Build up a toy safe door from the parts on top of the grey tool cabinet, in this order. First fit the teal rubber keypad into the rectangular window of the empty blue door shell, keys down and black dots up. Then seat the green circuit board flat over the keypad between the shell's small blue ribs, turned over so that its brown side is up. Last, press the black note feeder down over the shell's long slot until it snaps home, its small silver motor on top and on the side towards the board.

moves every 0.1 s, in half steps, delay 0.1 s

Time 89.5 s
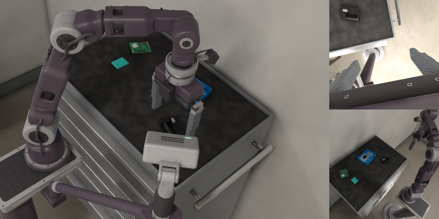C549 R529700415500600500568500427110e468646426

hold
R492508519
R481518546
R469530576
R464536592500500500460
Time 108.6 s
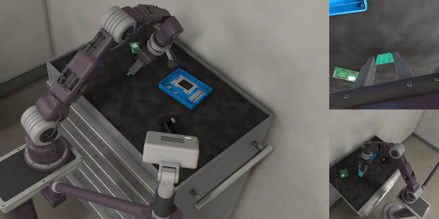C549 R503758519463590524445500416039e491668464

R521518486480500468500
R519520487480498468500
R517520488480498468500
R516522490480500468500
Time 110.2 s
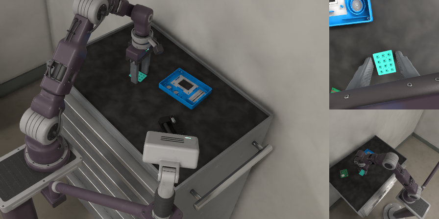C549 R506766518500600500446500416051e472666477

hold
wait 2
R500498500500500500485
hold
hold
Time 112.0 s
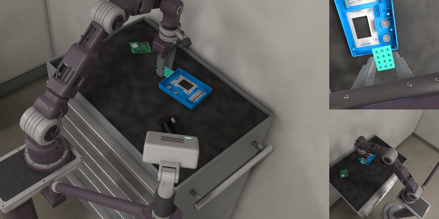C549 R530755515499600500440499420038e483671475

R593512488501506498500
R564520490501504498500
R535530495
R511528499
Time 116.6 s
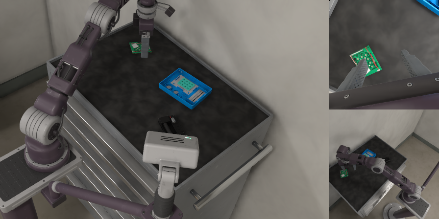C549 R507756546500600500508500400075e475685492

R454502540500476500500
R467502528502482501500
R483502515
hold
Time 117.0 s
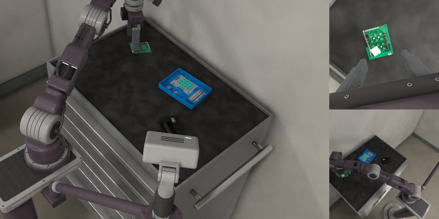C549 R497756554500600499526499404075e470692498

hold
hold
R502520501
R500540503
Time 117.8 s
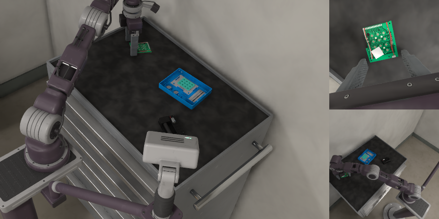C549 R496765555500600500527500404075e470694499

hold
hold
hold
hold
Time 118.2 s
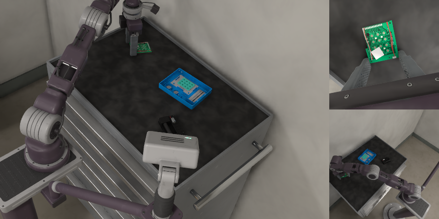C549 R496766555500600500528500404063e470694499

hold
R500498500500504500500
R500496500500514500500
R499492502502528501500
R497488500501544508500
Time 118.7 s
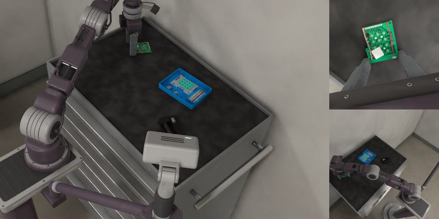C549 R496765555500600500525500403063e470694499

R497484500499556517500
R497482497500560528500
R497480497503560534500
R497478497508560538500
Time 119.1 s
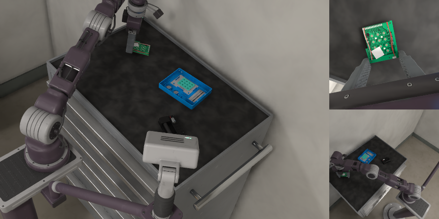C549 R495762555487599503485501401063e473698499

R497478500511560537500
R497478500517560537500
R498478499520558532500
R500478497524554530500
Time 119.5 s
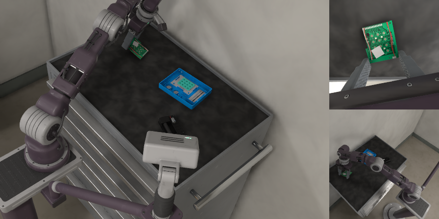C549 R495758556467592521446500416063e482691492

R500478497526544529500
R498480499526526529500
R497482497527510527500
R497484497528502526500
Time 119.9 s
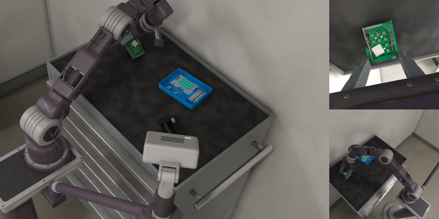C549 R494754555459579545426500432063e488679479

R497484497528500526500
R498486499528498526500
R498486499527498527500
R498488499528498526500e557540464
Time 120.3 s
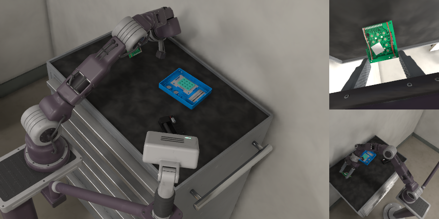C549 R494751555446561559426500432063e498681471

R498488499528500526500
R501490498525500523500
R502492501520500519500
R497496503513500513500
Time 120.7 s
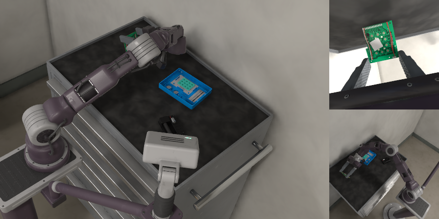C549 R494749555439542567426500432063e508688465

R491500508
R477502522
R464502538
R460502542
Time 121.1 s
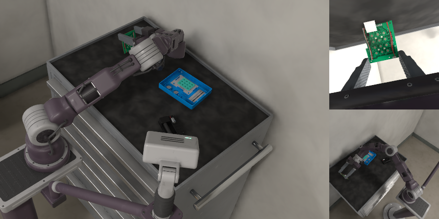C549 R491748558436535569426500432063e510692465

R463502539
R478500524
hold
hold
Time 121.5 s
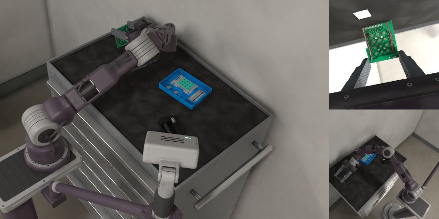C549 R485749564436535569426500432063e507693470

hold
R499506502
R500512500
R503512497
R509508492
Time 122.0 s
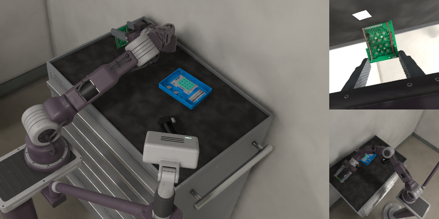C549 R485749564437535569426500432063e507693470

R515506484
R523506478
R525506476
R520508478495500496500
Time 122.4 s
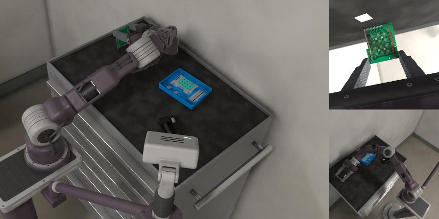C549 R487749562436534569426500432063e508693469

R514510486487500487500
R509510489475500477500
R505508494467500471500
R505506494467500468500
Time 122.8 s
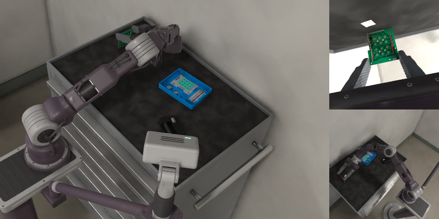C549 R490750559439543566427500432063e506689468

R505506494468500469500
R505506494468500469500
R505504494467500471500
R506504492467500471500
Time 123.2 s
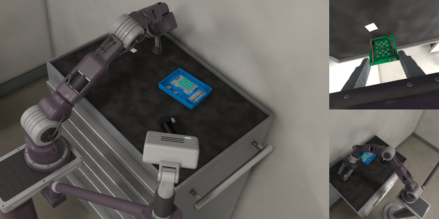C549 R491751558450568554427500432063e494680475

R517504483471502472500
R526506475476502475500
R531510468476500478500
R528516471476500478500
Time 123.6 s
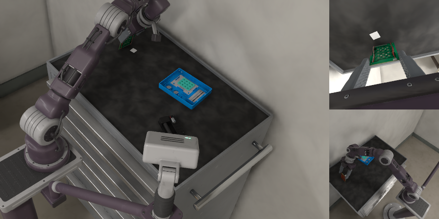C549 R493751555463584540426500432063e485676480

R524520473476500478500
R522522476478500480500
R520526478478500480500
R518528481476500478500
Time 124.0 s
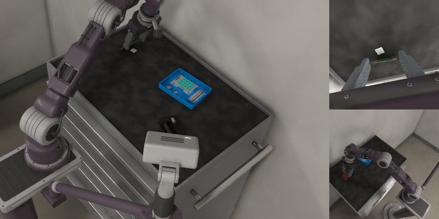C549 R499755549477594525426500432063e480677483

R515530481476500478500
R513530484476500478500
R509524489483500483500
R504514495
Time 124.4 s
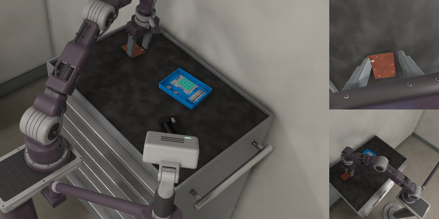C549 R502760546489599512426500432060e475680488

hold
hold
R500500500
R501488498497500497517
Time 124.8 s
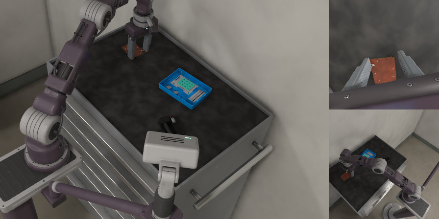C549 R503762545495600506426500432060e473681490

R503462497491500492500
R503452497489500488500
R501468498
hold
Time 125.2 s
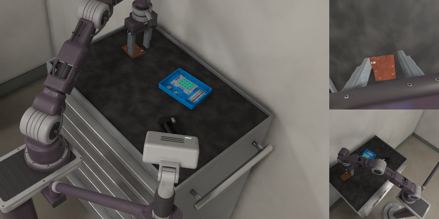C549 R503758544498600503426500432060e471681491

hold
hold
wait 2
R495500503498480499511
R491502505498458499500
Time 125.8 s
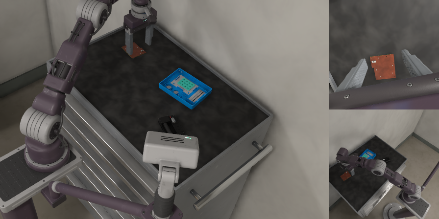C549 R503755544500600501426500432077e471681491

R485502509500438500500
R482502509499430502500
R482502509500426500500
R482504509500426500500
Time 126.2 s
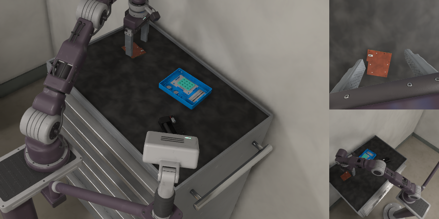C549 R501755546500600500456500410088e471681491

R482502509500426500500
R482502509500426500500
R482502509500426500500
R482502509500428500500
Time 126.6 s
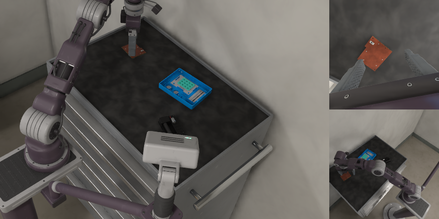C549 R497756547500600500505500400088e471681491

R484502507500436500500
R487502507499446502500
R491502505499458502500
R493502505500470500500
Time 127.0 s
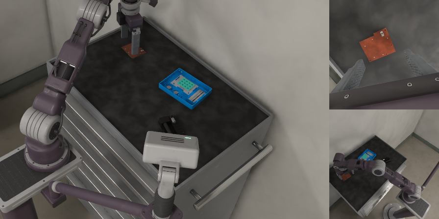C549 R495756549500600500545500411088e471681491

R496500502500484500500
hold
hold
R499522502
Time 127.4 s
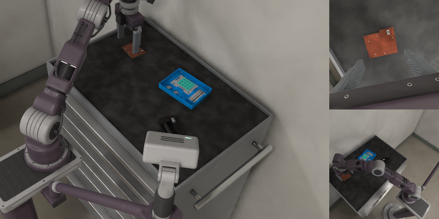C549 R493756550500600500561500420088e471682492

R499544504
R499552504
R500542503
R500526500
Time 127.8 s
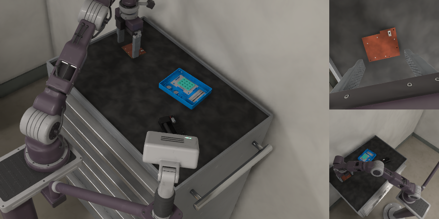C549 R493763550500600499560500420088e471684493

R500512500
hold
hold
R500500500500500500482
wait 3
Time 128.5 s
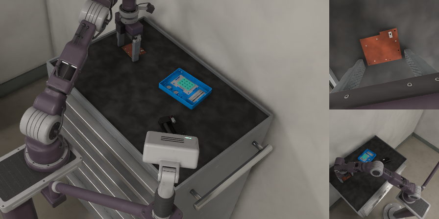C549 R493766550500600500560500420088e472685494

hold
hold
R501496498
R504468495
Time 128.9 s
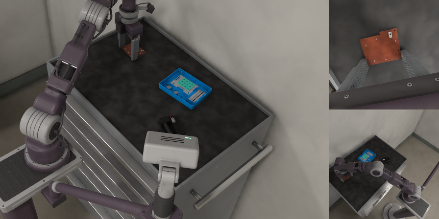C549 R493766550500600500560500420074e472685494

R512440489500498500500
R539440467500494500500
R567464443500490500500
R585484427500490500500
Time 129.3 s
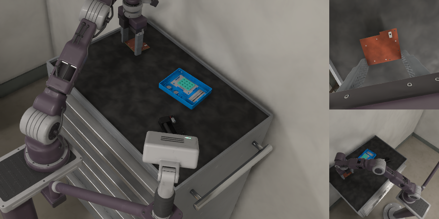C549 R498757546500600500562500422074e473681490

R586494423500490500500
R589498423498488499500e552482449
R590500421498488499500
R590500421498488499500
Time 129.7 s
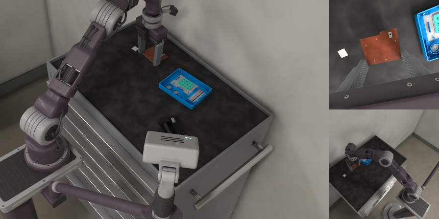C549 R513756533500600501567501426074e482675480

R589500423498488499500
R586500426498488499500
R585502427498490499500
R573508436500492500500
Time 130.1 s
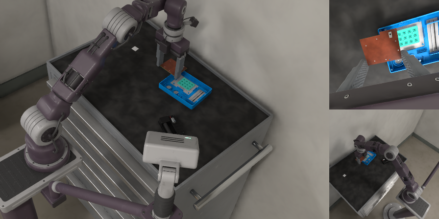C549 R533756516500600500574500433074e491674471

R557516449500494500500
R535524469498496499500
R516528487498498499500
R504522498
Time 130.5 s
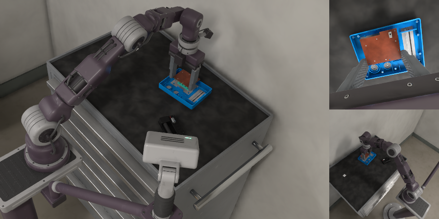C549 R543759507500600500577500436074e498676466

hold
hold
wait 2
R499502502
R499506502500498500500
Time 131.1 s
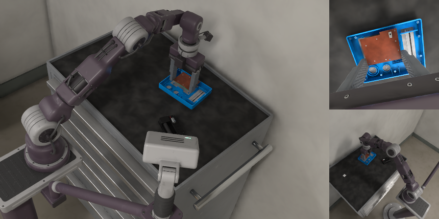C549 R543761507500600500577500436074e499677466

R500510500
R500512500
R500512500
R500512500
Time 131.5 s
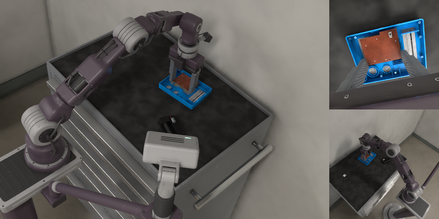C549 R543763507500600500577500437074e499678467

R500512500
hold
hold
R500500500
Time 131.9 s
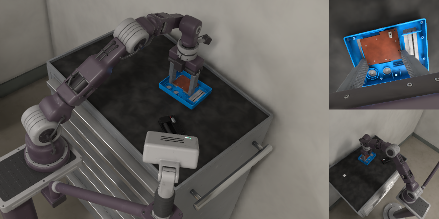C549 R543765507500600500577500437074e499678467

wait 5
R500500500500500500510
R500500500500500500505
hold
hold
R500494500
R498468496500502500500
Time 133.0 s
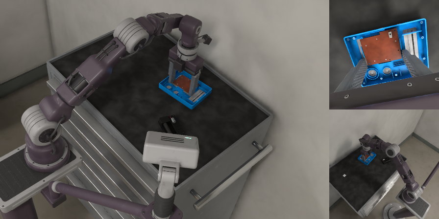C549 R543765507500600500577500437079e499678467

R497442485500504500500
R491444451500514500500
R481464415500524500518
R475484392500530500500
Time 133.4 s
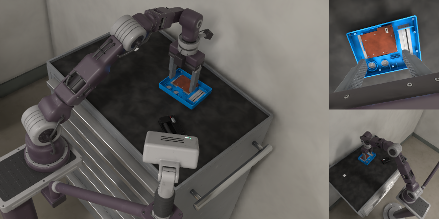C549 R542757504500600500575500434079e497673463

R472492385500532500500
R472496385499532502500
R473498390499532502500
R475498400499528502500
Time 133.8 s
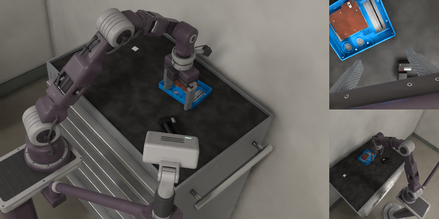C549 R538754485501600501561500421097e489660451

R479498411499524502500
R484498431499518502500
R489500450497514500500
R493500474497508500500
